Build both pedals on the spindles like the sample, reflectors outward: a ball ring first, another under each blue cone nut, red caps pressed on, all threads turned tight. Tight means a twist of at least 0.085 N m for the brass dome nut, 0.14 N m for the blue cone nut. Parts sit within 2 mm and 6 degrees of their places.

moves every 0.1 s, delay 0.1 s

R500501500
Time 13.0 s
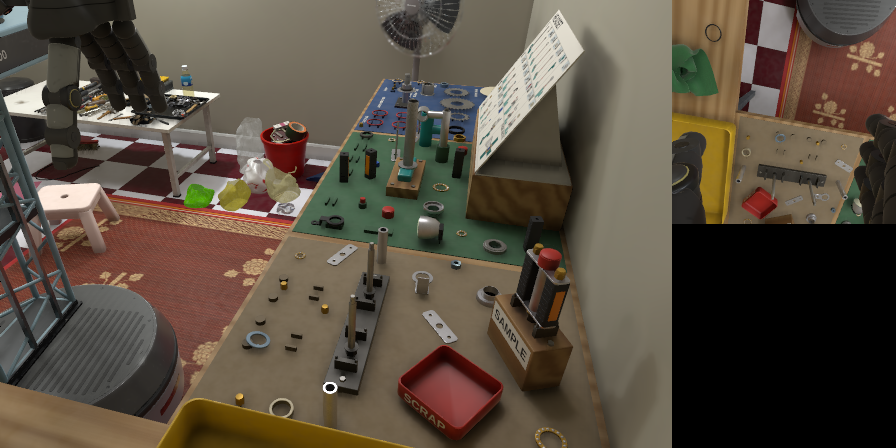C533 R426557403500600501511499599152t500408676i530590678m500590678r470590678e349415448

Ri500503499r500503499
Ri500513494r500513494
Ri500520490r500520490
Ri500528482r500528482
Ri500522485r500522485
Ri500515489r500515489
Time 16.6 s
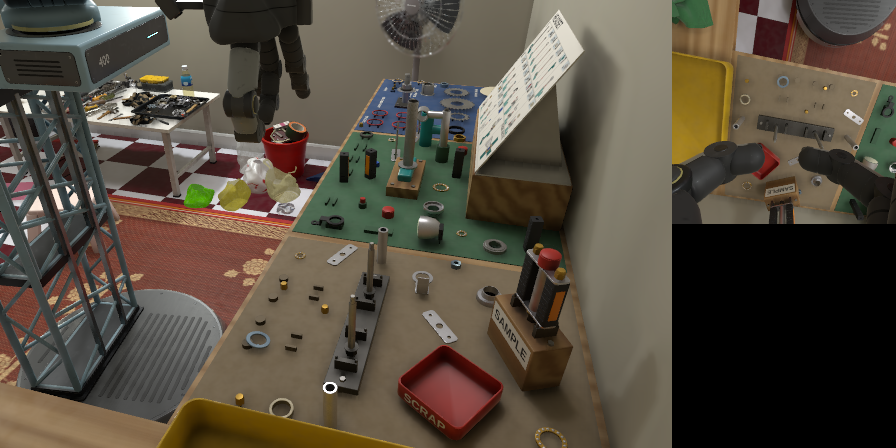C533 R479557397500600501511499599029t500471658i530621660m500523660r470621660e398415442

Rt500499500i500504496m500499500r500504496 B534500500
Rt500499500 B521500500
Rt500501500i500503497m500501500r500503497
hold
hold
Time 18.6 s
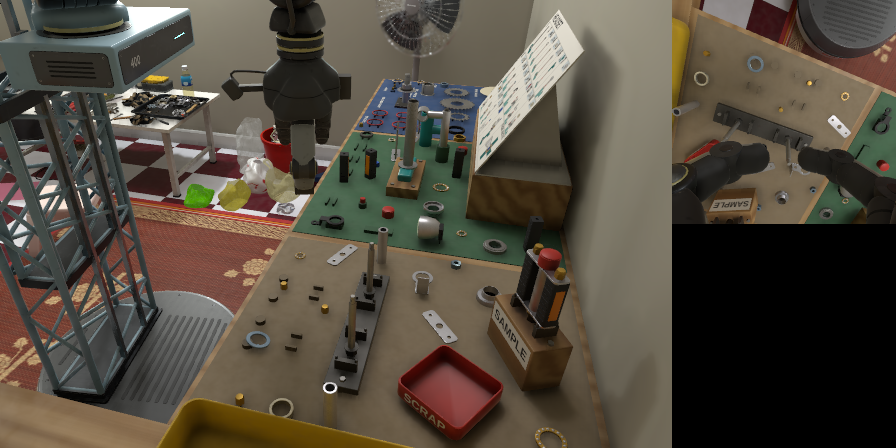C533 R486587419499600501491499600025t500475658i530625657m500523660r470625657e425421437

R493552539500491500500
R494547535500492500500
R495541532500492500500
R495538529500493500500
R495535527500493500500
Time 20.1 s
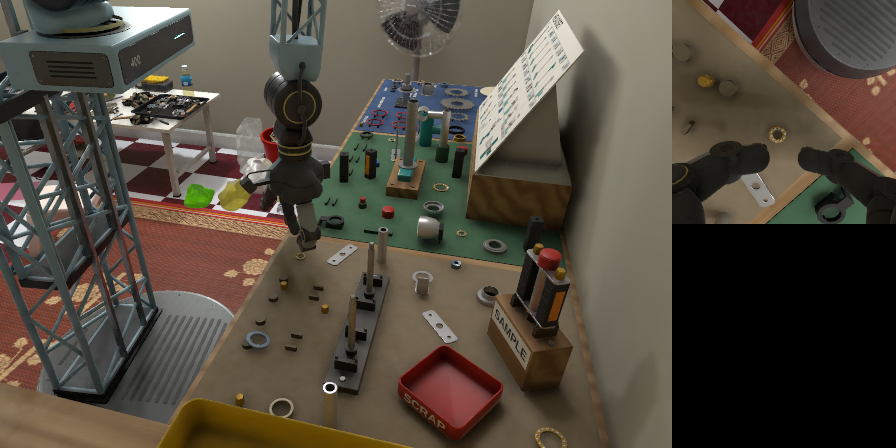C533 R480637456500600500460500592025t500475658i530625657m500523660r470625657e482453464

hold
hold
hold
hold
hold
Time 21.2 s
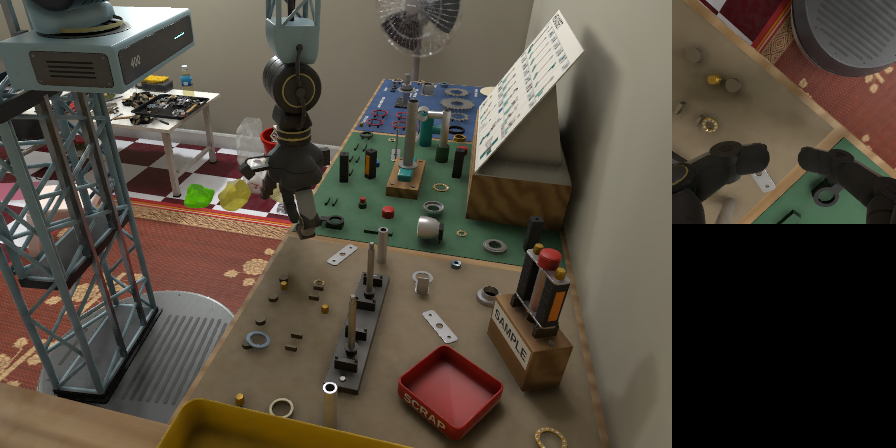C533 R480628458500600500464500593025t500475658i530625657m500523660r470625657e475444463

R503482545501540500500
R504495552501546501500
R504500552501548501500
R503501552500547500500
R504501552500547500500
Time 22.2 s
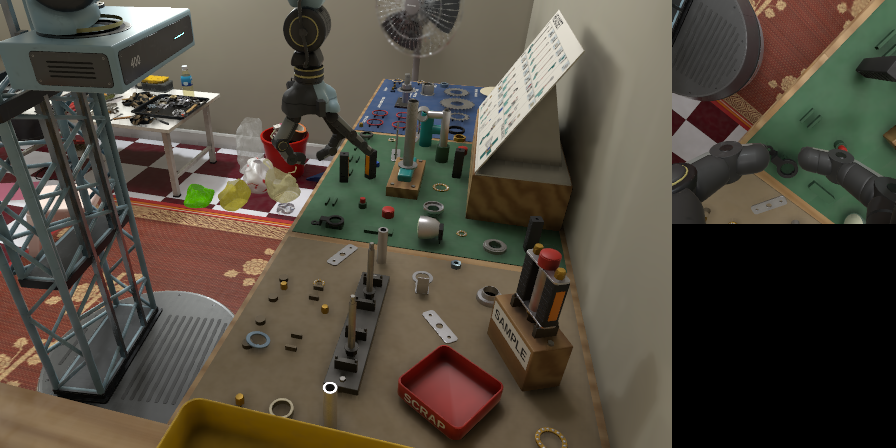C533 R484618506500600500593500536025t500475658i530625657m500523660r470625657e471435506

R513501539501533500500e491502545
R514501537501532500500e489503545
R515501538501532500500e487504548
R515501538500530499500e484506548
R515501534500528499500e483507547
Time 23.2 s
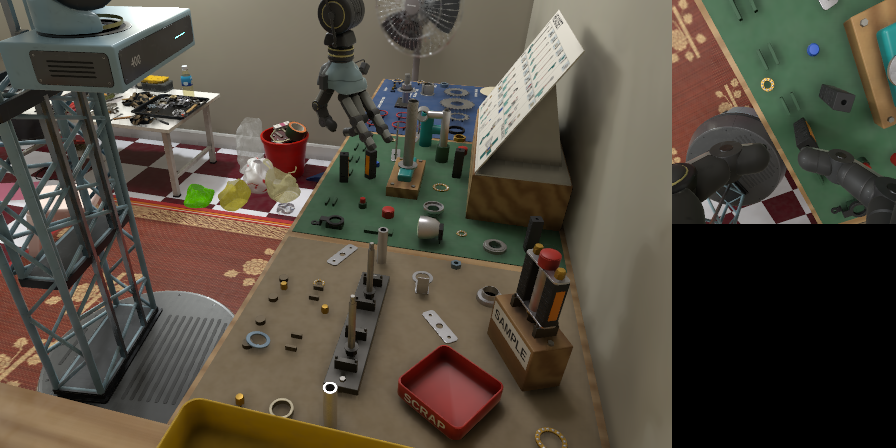C533 R501619546499600500570501428025t500475658i530625657m500523660r470625657e458444557

R526501541499533499500
R527502542500533500500
R528502542500533500500
R528502540500533499500
R528501541500533499500e485531532
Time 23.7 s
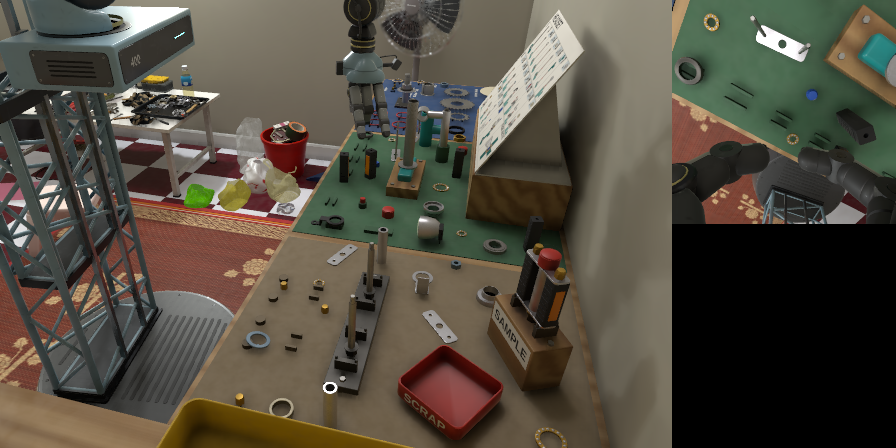C533 R515619567499600500517500401025t500475658i530625657m500523660r470625657e448457580

R528501541500532499500e487532529
R528502541500532499500e492533524
R528507541501533499500e497536521
R528512541501533499500
R524523534500528499500
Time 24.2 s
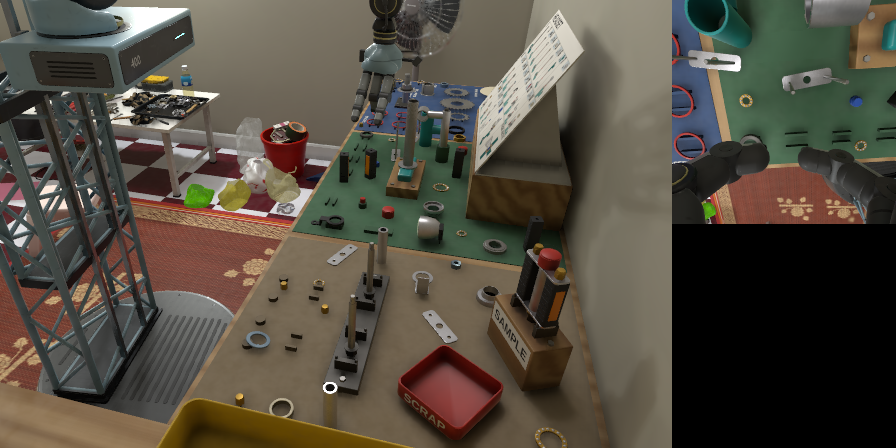C533 R528619587499600499464499407025t500475658i530625657m500523660r470625657e443476595

R516538523501519499500
R508543511501510500500
R504535503
R501521499501501499500
R499509499
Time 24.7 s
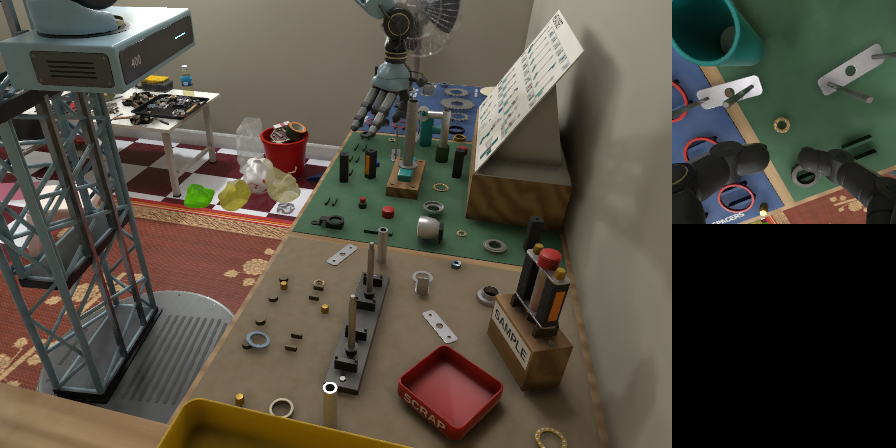C533 R538636600499600499432498426025t500475658i530625657m500523660r470625657e447496599

hold
hold
hold
hold
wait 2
R503512497e503511501
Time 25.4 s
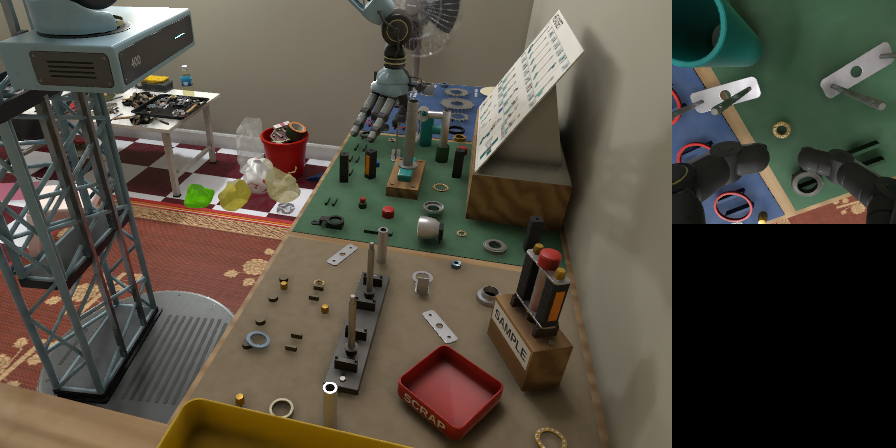C533 R537638600500600500432500426025t500475658i530625657m500523660r470625657e448496599

R505524496
R504528497
R502520499
R500511499
Rr500499501
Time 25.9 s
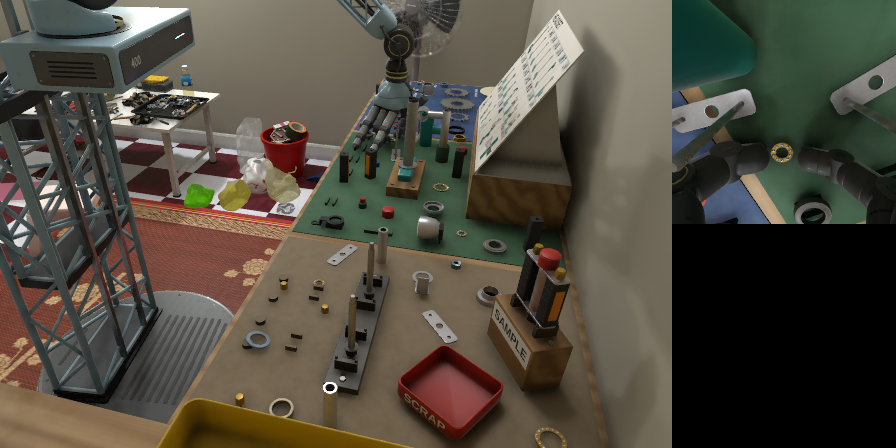C533 R539647599499600500432499426025t500475658i530625657m500523660r470625656e451504599

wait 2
R499502500t500503500m500497500
R499501500t500505500m500495500
hold
Rt500504500m500495500
Rt500503500m500495500
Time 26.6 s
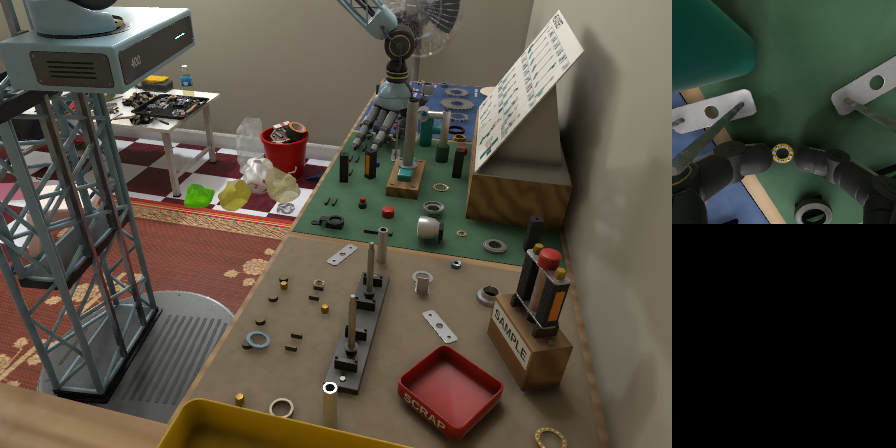C533 R539647599499600499432499426017t500478658i530625657m500519660r470626656e451504599

Rt500503500m500495500
Rt500499499m500499499
Rt500501498i500497503m500496497r500496504
R499500500i500493506r500491507
R499490500t500503499i500491508m500496499r500490508
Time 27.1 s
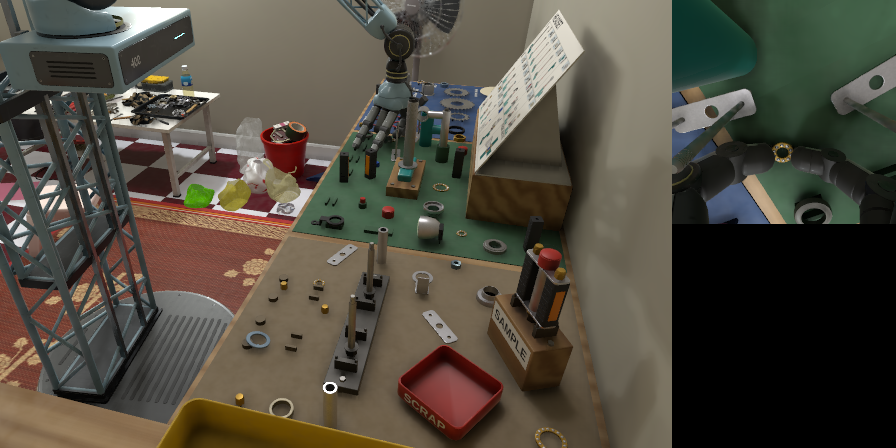C533 R539647599499600499432499426014t500479658i530624657m500516660r470626656e451504599

R500477500i500492506m500496499r500492506
R500459501i500493505r500492506e489469500
R499445499i500495503r500492506e485461499
R497438490500497500500t500504498m500495498r500492505e484453495
R494441479500494500500i500503498r500492505e486451491
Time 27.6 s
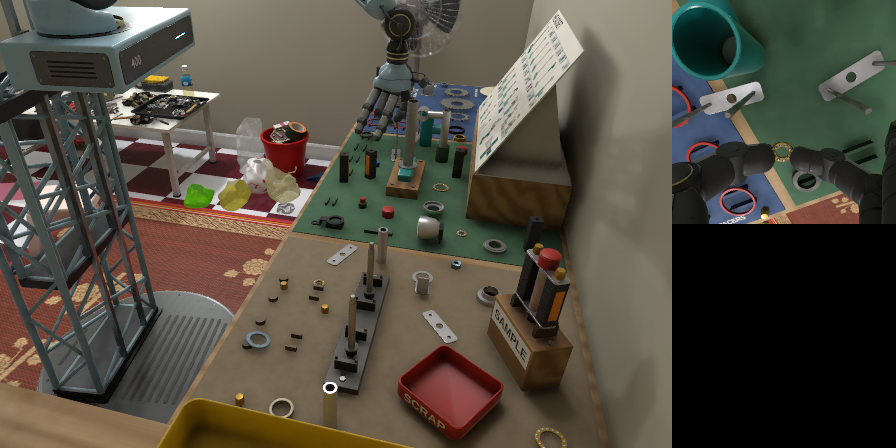C533 R539631599500600500432500426013t500480658i530608670m500516660r470614666e447492598

R490459460500489500500r500492505e493454485
R485479443499485501500e501459480
R482493433499483501500r500494504e508464476
R481498432500482500500e512467473
R479501432499482500500
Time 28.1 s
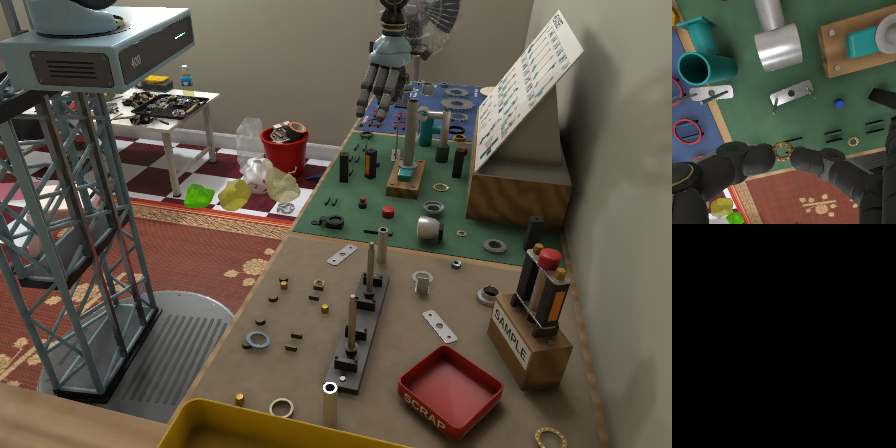C533 R533612577500600500449501414013t500480658i530609670m500516660r470603672e445469590

R480501432499482501500
R482501432499482501500e520474464
R483501431499482501500e521477462
R485501431499482500500e522479459
R486501432499481500500e524481455
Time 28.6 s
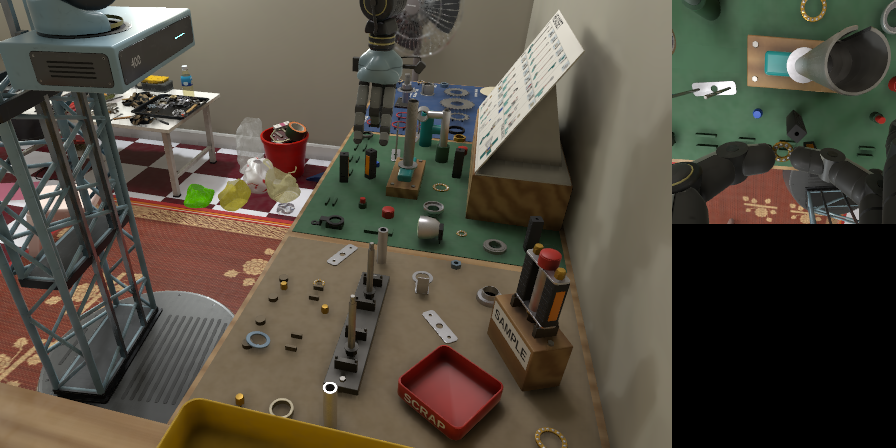C533 R523612545501600500477500403013t500480658i530609670m500516660r470601674e455454571

R488500431500481501500e524483452
R489500431500481501500e524486450
R490501431499482500500
R492501433499482500500
R493501435499482500500
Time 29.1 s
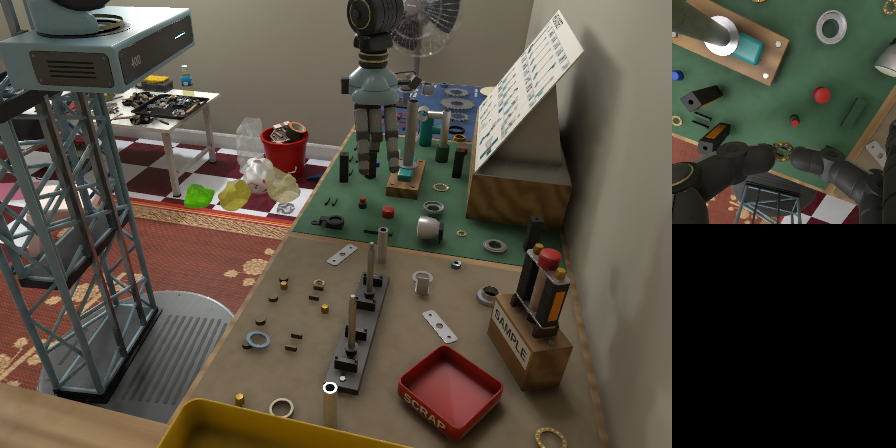C533 R516612505501600500515500401013t500480658i530609670m500516660r470601674e468446544

R494501436500483500500e515494449
R494500435500483500500
R495501434500482501500
R496501433499482500500
R496501433499482500500
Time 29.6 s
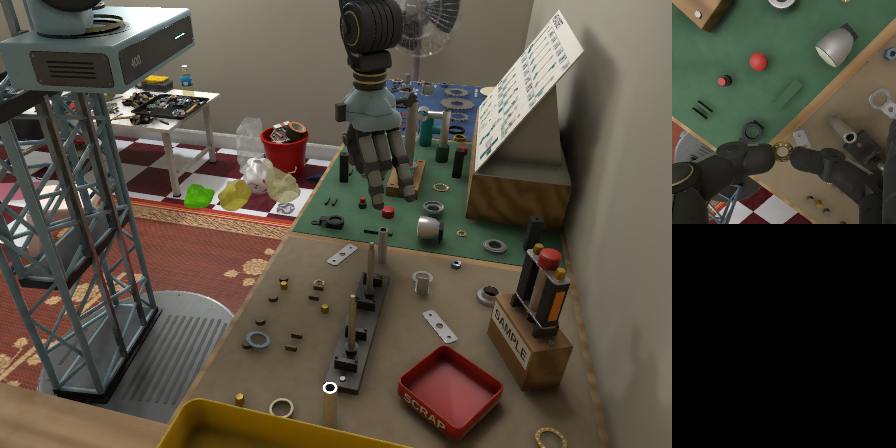C533 R513612474501600500543500410013t500480658i530609670m500516660r470600674e477443515

R496501433499482500500e506502449
R496501431500482500500e505504450
R497501434500482500500
R498500438499484500500
R499500450499487500500
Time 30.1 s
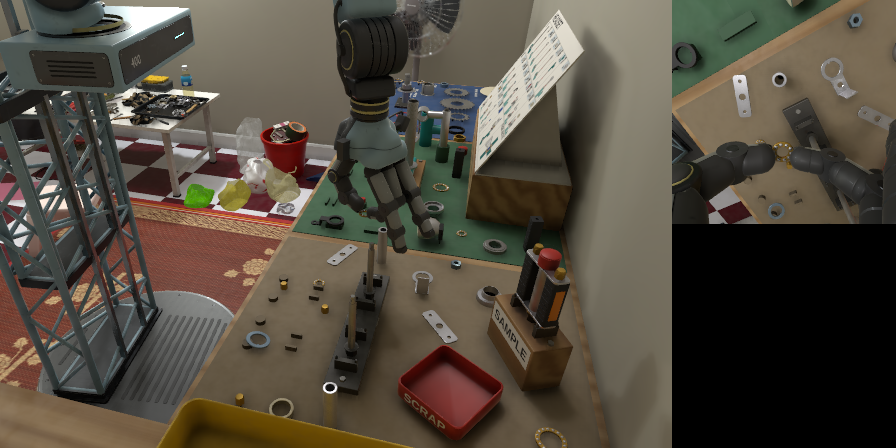C533 R511612435500600501573500432013t500480658i530609670m500516660r470600674e480445486

R499501466499491500500
R499501481499494499500
R499501492
R500501498500500500500
hold
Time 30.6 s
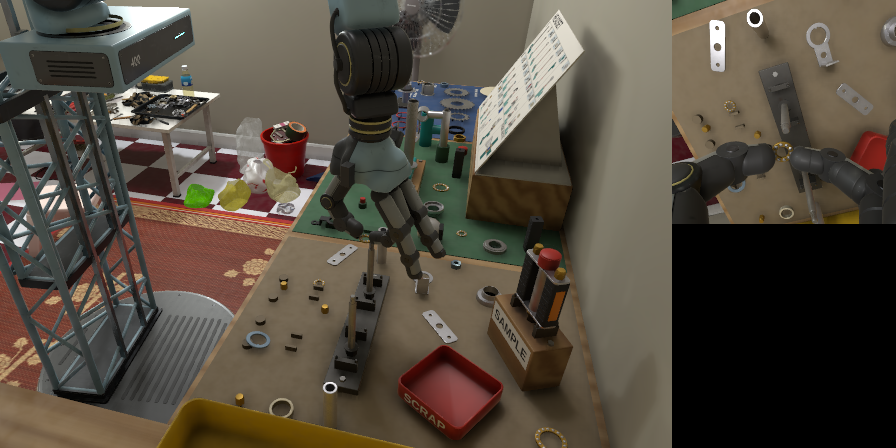C533 R510612419501600500583499444013t500480658i530609670m500516660r470600674e479446474

hold
R505503505500500499500
R509506510500500498500
R508509508
R503510503
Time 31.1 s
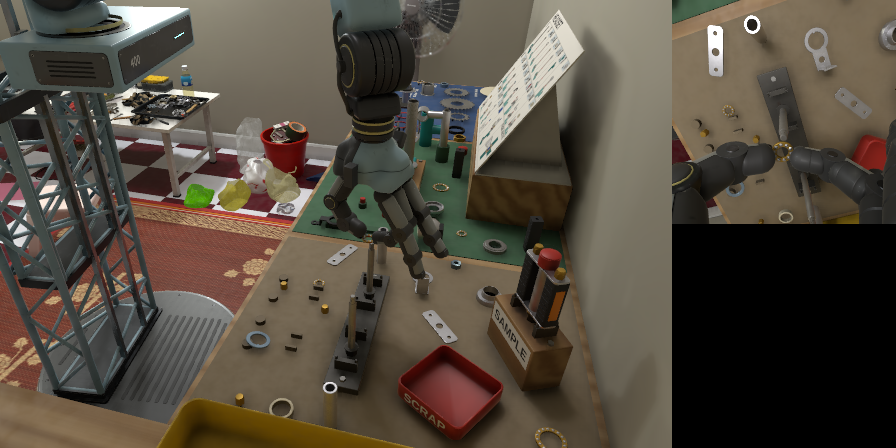C533 R512613421502600500583499444013t500480658i530609670m500516660r470600674e480447474

R500511500
R500512500
R500517501e506510497
R500523500
R500531500
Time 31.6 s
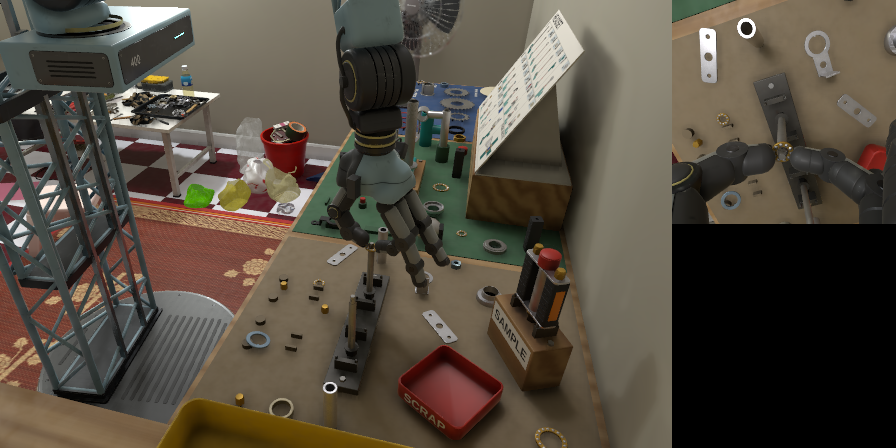C533 R513618422502600500583498444013t500480658i530609670m500516660r470600674e483451472

R500537499
R500538500
R500533500
R500523500
R500514500
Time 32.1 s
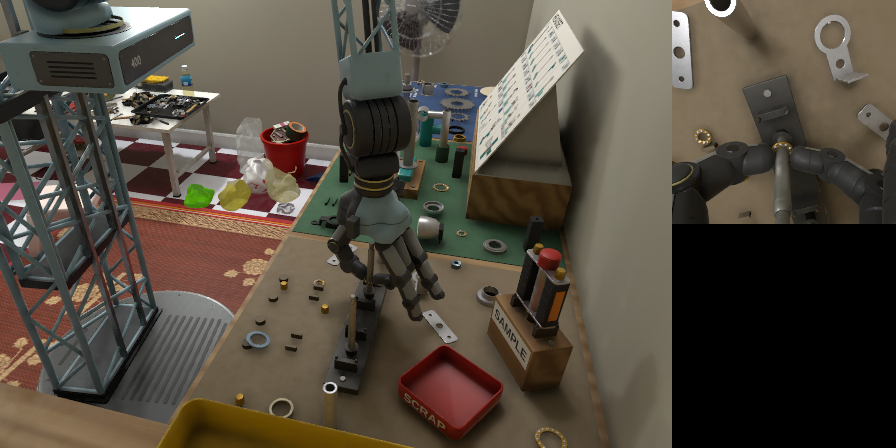C533 R513636422502600500583499444013t500480658i530609670m500516660r470600674e488463465

R500507500
hold
hold
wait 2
Rt500502499i500501499m500496498
Rt500501500i500501500m500499500
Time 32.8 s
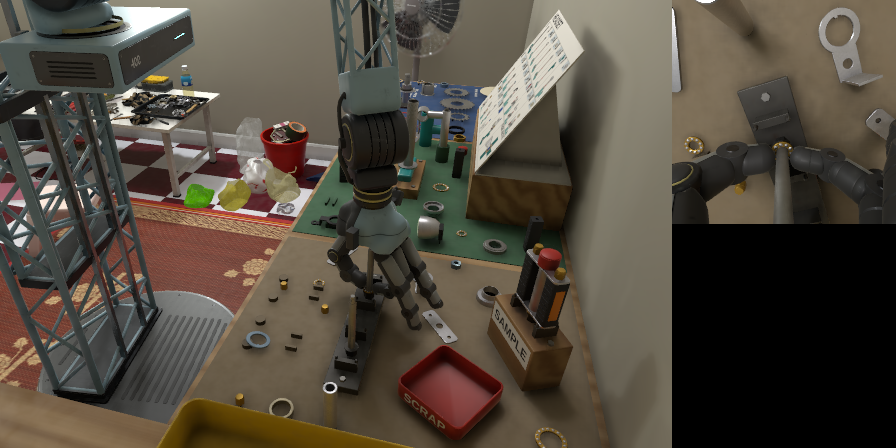C533 R513640422502600500583498444013t500480658i530609670m500516660r470600674e489466462

Rt500499500m500501500
Ri500501499
Rt500498500m500502500
Ri500507495m500503500r500510494
Rt500499500i500511492m500503500r500516490
Ri500512490r500516489
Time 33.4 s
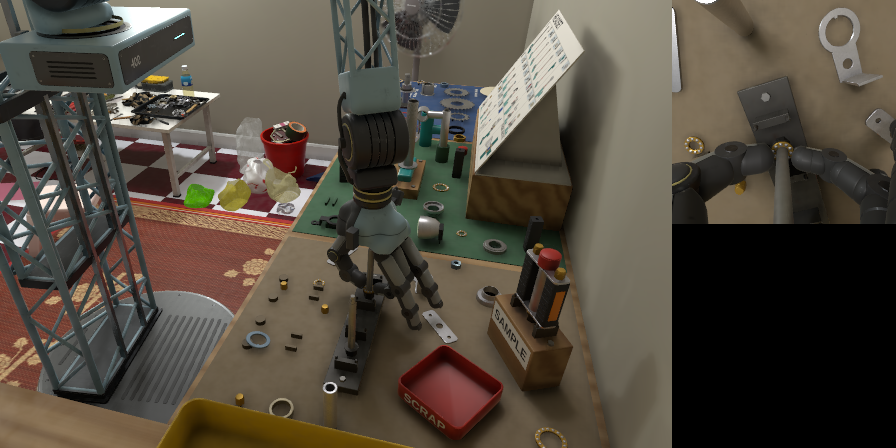C533 R513640422502600500583498444016t500478658i530610669m500518660r470602673e489466462

Ri500509492r500514490
R500500500t500498500i500505495m500503500r500510492
R500498500i500503497
R500489500t500498500i500503497r500503497
R499477500r500502498
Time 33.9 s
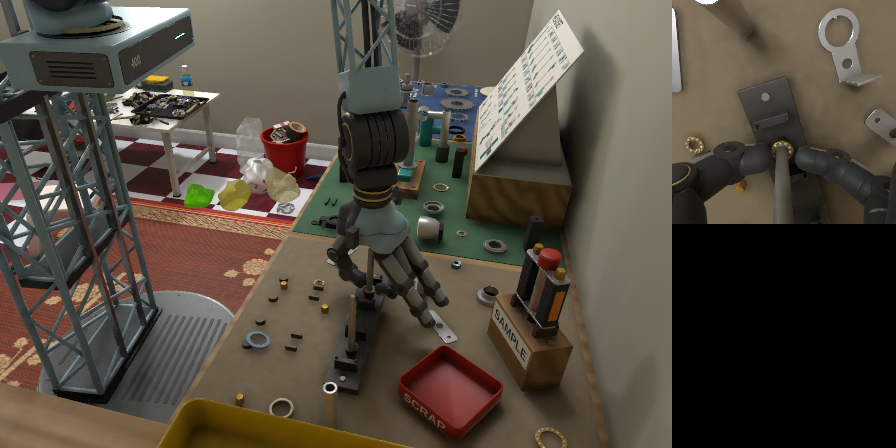C533 R513640422502600500583498444021t500477658i530618663m500521660r470623659e489465463

R499460500500501500500e489470524
R498449500499505500500i500505496
R495449503499518501500
R490458506498533502500t500499500m500501499
R488475507498543501500i500505496
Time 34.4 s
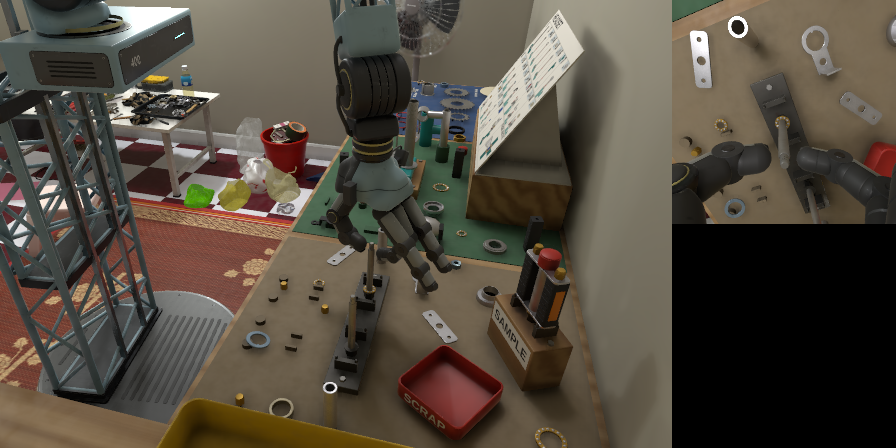C533 R512619422502600499576497435023t500476658i530618663m500522660r470624657e483451475

R487491508497547501500i500505496m500501500e506502544
R486500507497548501500i500504496e511511544
R487502508496548500500e510513544
R486502508495547499500i500503497e508513541
R487501507495546498500i500503497e507513539
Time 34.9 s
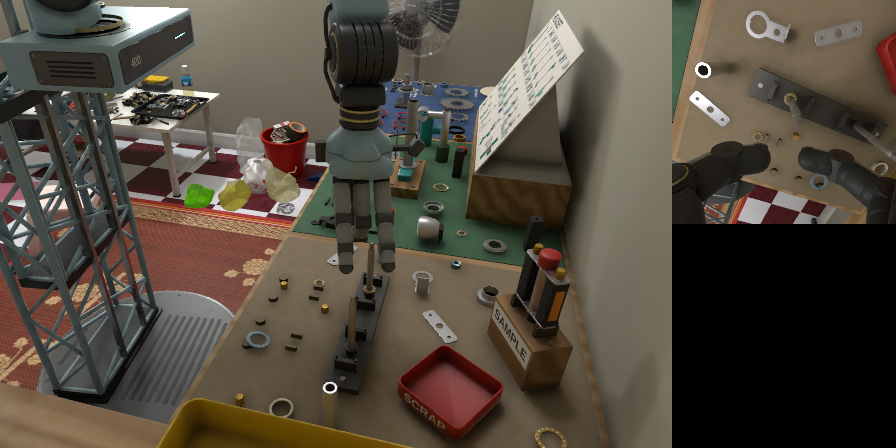C533 R505612426498600493502493400024t500476657i530621660m500523660r470625657e485451497

R487501507495546498500e506514538
R487502508495545497500e505516537
R487502508494544497500
R488501507494543496500i500503497
R488502507494543496500
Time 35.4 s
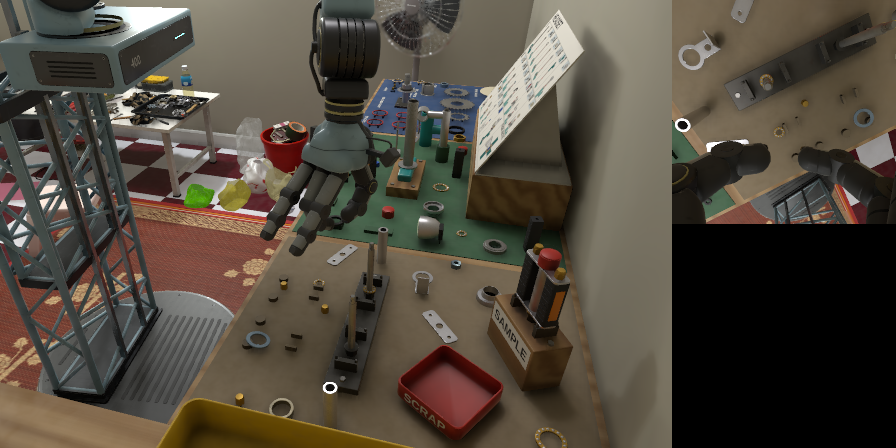C533 R498612429495599487427487433024t500476657i530621661m500523660r470625657e488459516

R487503506494543495500
R487510507494543495500i500503497e505525530
R487524507493542495500
R490539505494535495500i500503497
R495551503496520497500i500506495e517540499
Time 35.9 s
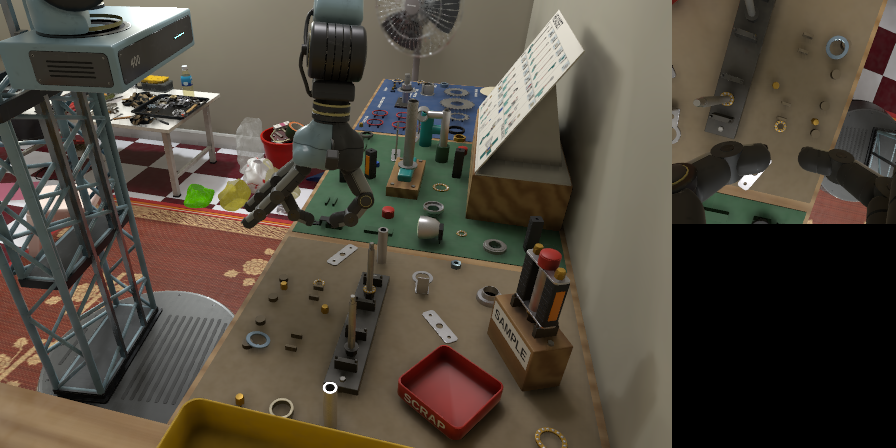C533 R492614433492598482400491499024t500475657i530619662m500523660r470625657e491471531

R497549500499508499500e516536492
R499538501i500507493e511526492
R500522501i500503497
R500510500i500502498
Ri500504496
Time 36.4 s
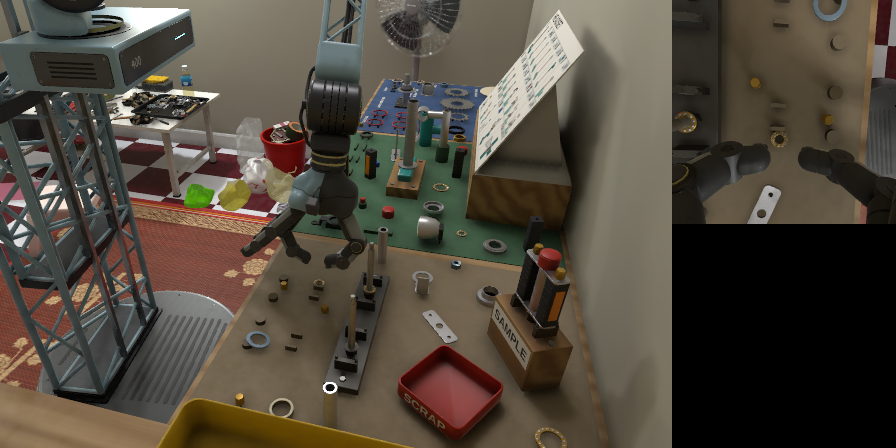C533 R490636434490597480404495526024t500475657i530622659m500523660r470625657e498488529

hold
Ri500504496
R500506500i500503497
R500518499
R501525499
R500524499i500503497e506518496
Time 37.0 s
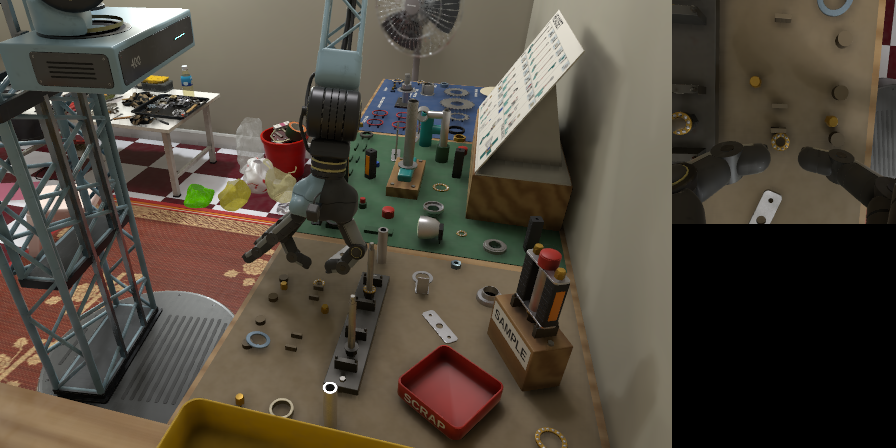C533 R490639434490597480403495526024t500475657i530622660m500523660r470625657e499490527

R500517500e504513499
hold
R500503500t500499501i500503497
hold
Rt500498502
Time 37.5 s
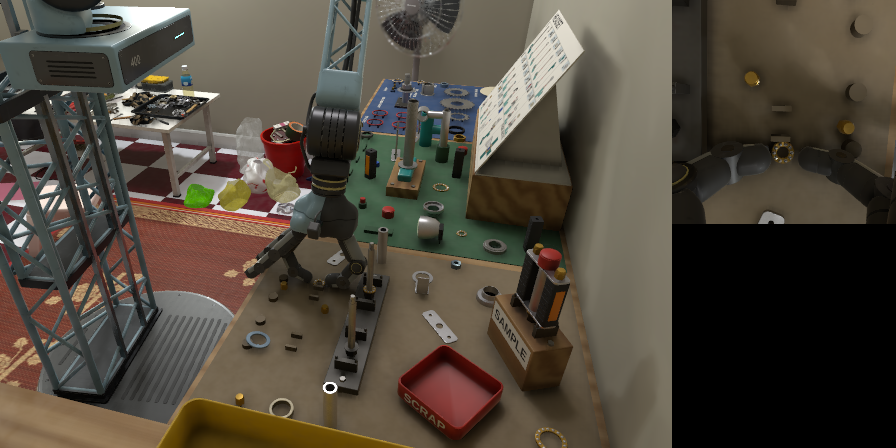C533 R490647433490597480403495526024t500476657i530620661m500523660r470625657e501496526

Rt500501501i500505496m500497500
Rt500503501m500495500
Rt500504501
Rm500495500
Rt500503501m500495500
Rm500495500
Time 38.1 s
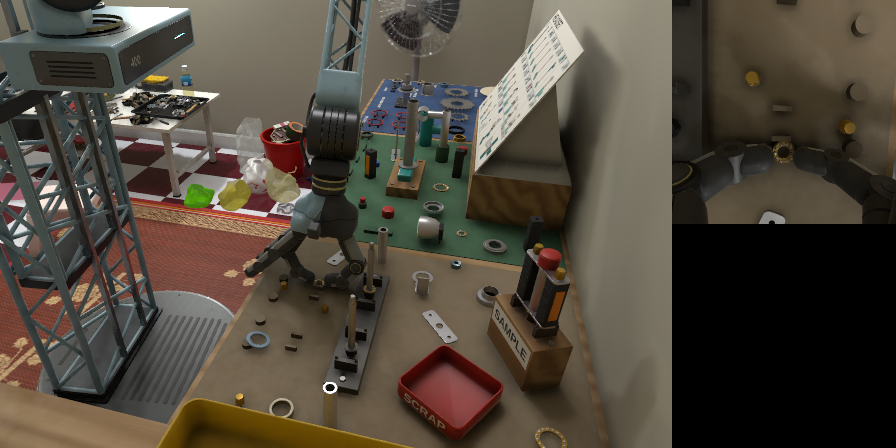C533 R490647433490597480403496526016t500479657i530623659m500518660r470625657e501495526

Rt500498501m500499500
Rt500500499i500499500m500497498r500496504
Ri500495504m500496497r500493506
Rt500502500i500493506m500495498r500493506
Ri500495504m500496499r500492506
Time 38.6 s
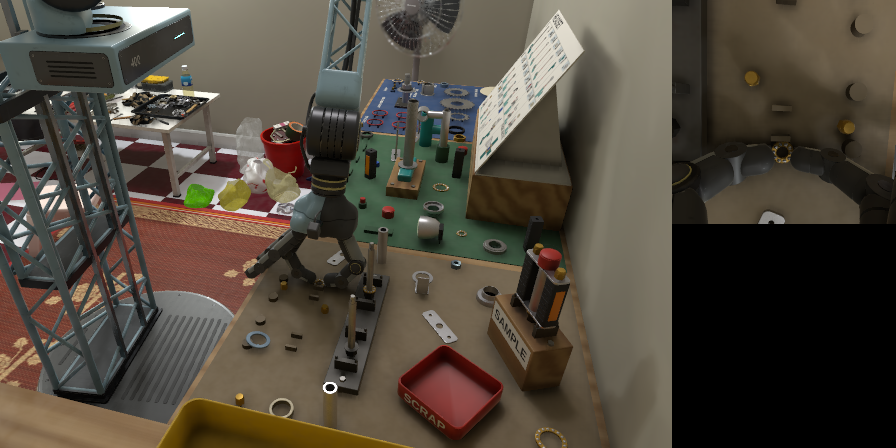C533 R490647433490597480403496526013t500479656i530619662m500516659r470622660e501496526

Ri500497502r500492506
Ri500497502r500492506
R498498499t500503500r500492506
R495488497i500496503
R490474492499502499500t500504499i500496503r500492505
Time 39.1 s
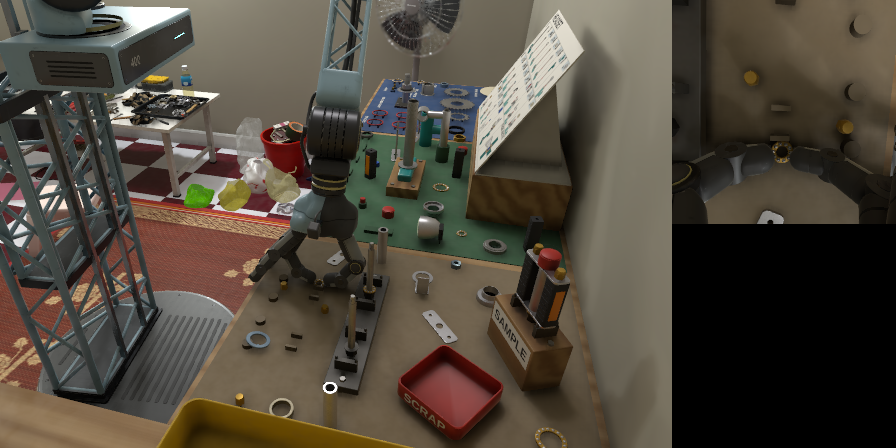C533 R490646433490597480403495526013t500479657i530612667m500515660r470616665e501495526

R481462485500505499500t500503499i500498501m500497499e493469494
R483457474500506500500t500502499i500504497r500498501e494471488
R501459460500506500500i500506495m500497499r500499500e497478480
R520464450500506500500i500503498r500501499e502492476
R532469446500505501500t500503498i500499500m500496498e505502476
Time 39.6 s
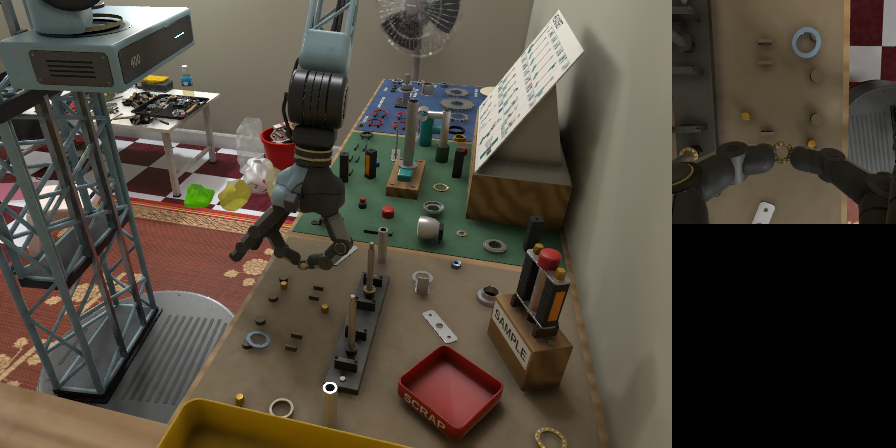C533 R485627423490598480406496533013t500480658i530612667m500516660r470608670e498482520

R536474449500504501500i500496502m500495498r500499500e507509476
R537478453500504500500t500504498i500496502r500497502e507511476
R532483460500503500500i500493504r500495503
R523489471500502500500i500492505r500495503
R514494484499501499500
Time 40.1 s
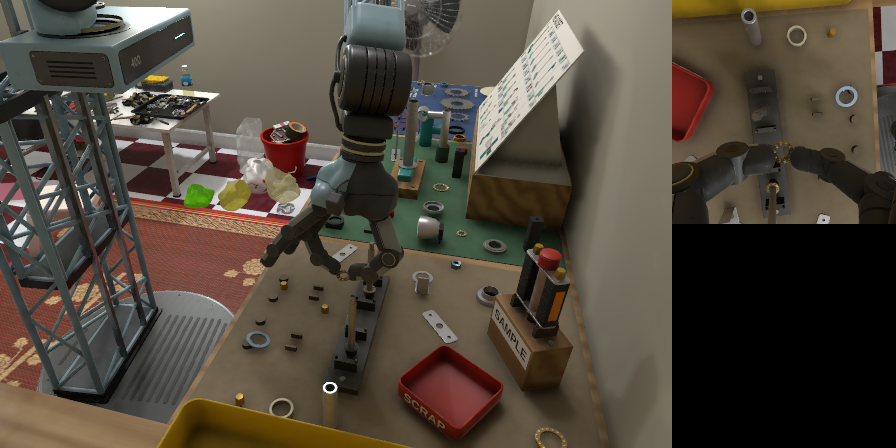C533 R501614399487598482408495540013t500480658i530609668m500516661r470606670e502486507

R506497494t500503499i500497502m500496498r500499501
Rt500502499i500502499r500503499
Ri500505497r500505497
R500502500i500506496r500505497
Ri500505497r500504497
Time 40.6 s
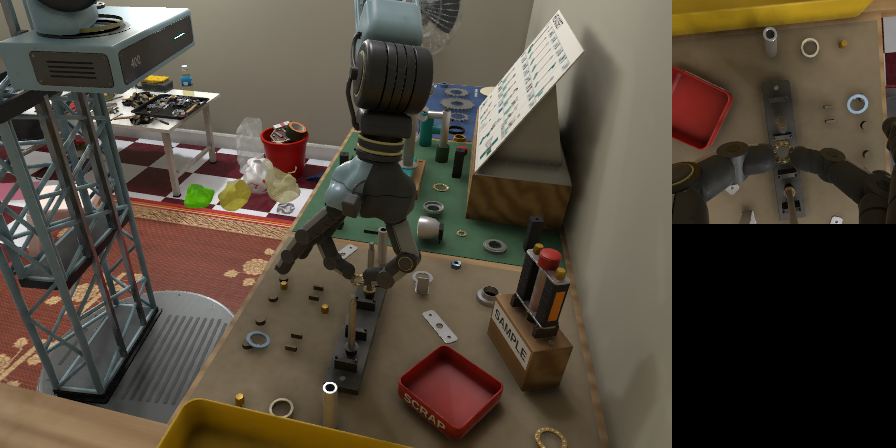C533 R506612393487598482409496541013t500480658i530604672m500516661r470605671e502487505

hold
R500502501
hold
Ri500501499r500502499
hold
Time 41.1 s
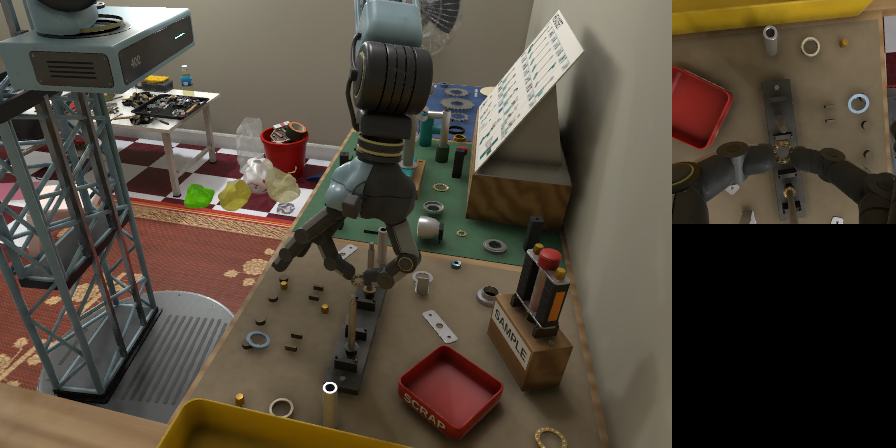C533 R506612393487598482409496541013t500480658i530610668m500516661r470610668e502487505

hold
R496503494499500500500
R494506488498500501500
R494509489
R497510493
R499509498499500500500
R500509500
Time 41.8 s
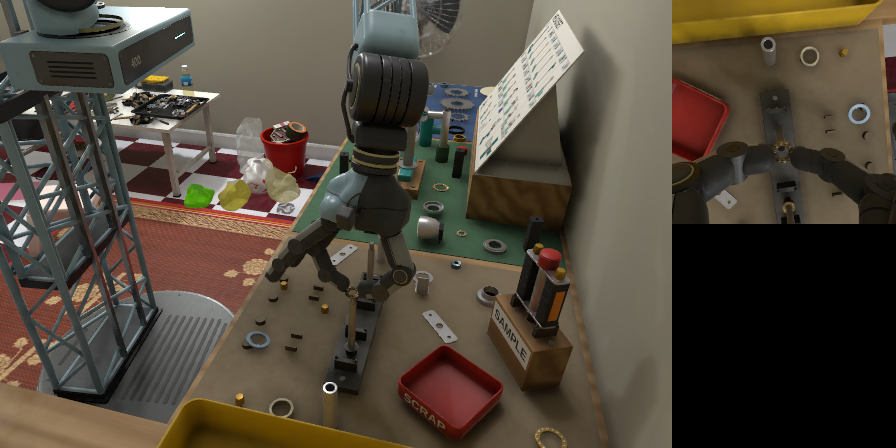C533 R504615390486597480409496541013t500480658i530610668m500516661r470611668e503490502

R500512501
R500515500e502508498
R500521500e503512497
R499527500e504516495
R499533500e505520494
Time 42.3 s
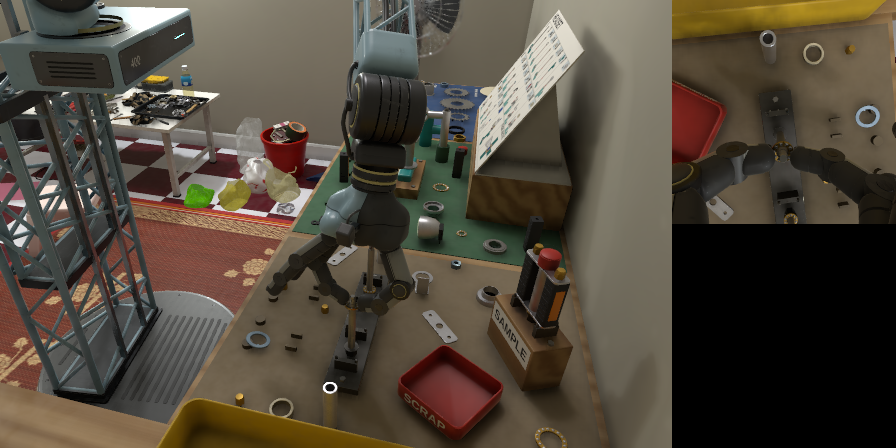C533 R504620389486597479409496541013t500480658i530610668m500516661r470611668e504494501

R499536500e505522492
R500533500e503517493
R500527500e502513494
R500518500t500503498i500499501r500498501e502511496
R500512500m500497499r500499501
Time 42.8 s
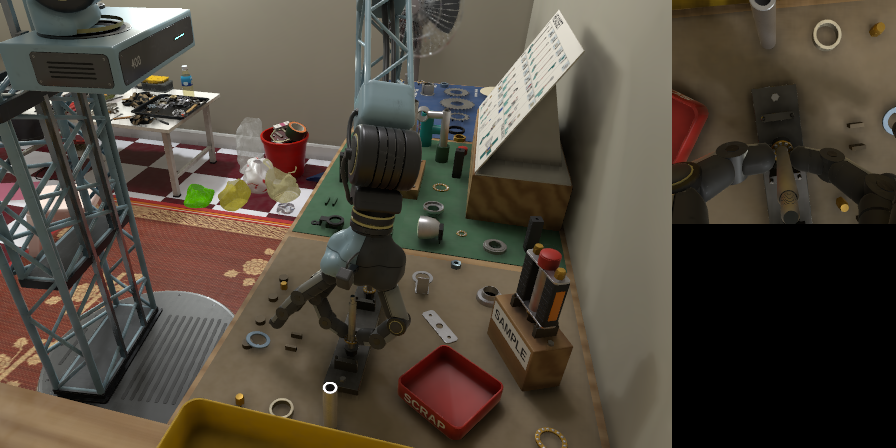C533 R504638389486597479409496541013t500479658i530610668m500515660r470611668e507505497

hold
hold
Ri500501500
Ri500500499
Rt500502499i500499500m500497499r500499500
Rt500501500i500499500m500499500r500499500
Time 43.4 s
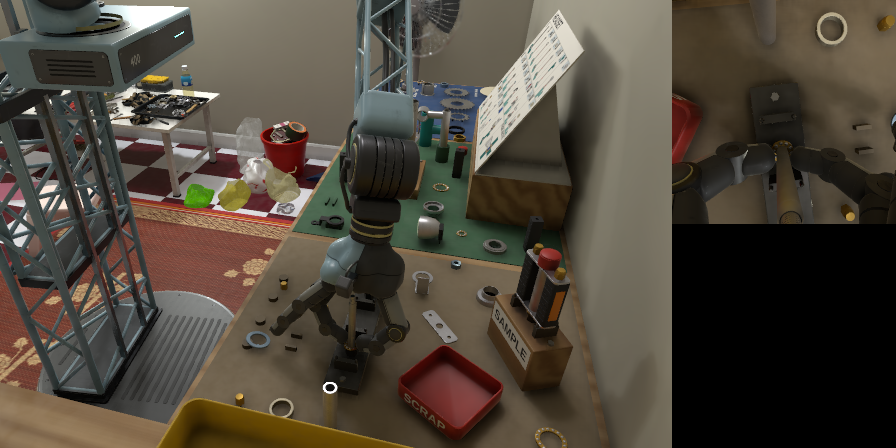C533 R504640389486597479409496541013t500480657i530610668m500516660r470610668e507506497

Rt500499500m500501500r500501500
hold
Rt500498500
Rm500502500
Rt500498500r500500499
Rt500495500m500505500
